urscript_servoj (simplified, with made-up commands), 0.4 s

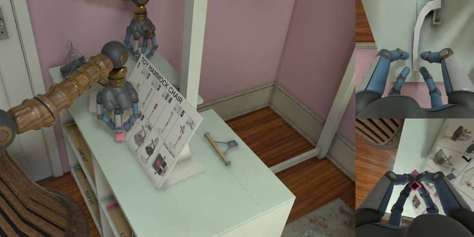R joints 23 15 -78 95 15 -98 48, 453 88 137, 0 0 -100, 99 14 0, 20, tips 0 -19 178, 20 0 178, 0 20 178, -20 0 178. L joints -86 -42 89 69 44 -74 58, 464 685 67, 0 -1 -100, -24 -97 1, 48, tips 0 34 178, 34 0 179, 0 -34 178, -34 0 179. Torso joints 614. Base. Camera 645 -913 1038, 1 76 -65, 100 3 5
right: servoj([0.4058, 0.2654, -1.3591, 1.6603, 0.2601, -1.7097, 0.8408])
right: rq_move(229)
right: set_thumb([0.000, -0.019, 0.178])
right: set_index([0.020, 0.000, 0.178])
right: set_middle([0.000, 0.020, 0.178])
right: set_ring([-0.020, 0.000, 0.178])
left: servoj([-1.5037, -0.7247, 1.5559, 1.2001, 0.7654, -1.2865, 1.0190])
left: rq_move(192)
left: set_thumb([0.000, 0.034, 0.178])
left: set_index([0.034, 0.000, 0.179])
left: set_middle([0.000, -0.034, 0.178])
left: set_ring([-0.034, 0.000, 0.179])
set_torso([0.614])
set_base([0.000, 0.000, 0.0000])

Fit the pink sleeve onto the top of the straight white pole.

right: servoj([0.0895, 0.4301, -1.2195, 1.6771, 0.4128, -1.8113, 1.0495])
right: rq_move(249)
right: set_thumb([0.000, -0.010, 0.174])
right: set_index([0.007, 0.000, 0.172])
right: set_middle([0.000, 0.007, 0.171])
right: set_ring([-0.008, 0.000, 0.172])
left: servoj([-1.5023, -0.7244, 1.5556, 1.2007, 0.7655, -1.2862, 1.0183])
left: set_middle([0.000, -0.033, 0.178])
left: set_ring([-0.034, 0.000, 0.178])
set_base([0.000, 0.000, -0.0001])
